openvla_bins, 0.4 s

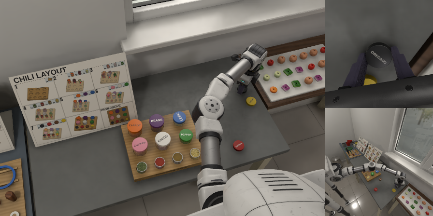R 360 -91 1437, -3 54 84, 55 -70 46, 43. Base. Camera 1165, 3 -54 -84

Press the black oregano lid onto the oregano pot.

87 147 88 128 128 128 75 128 128 128
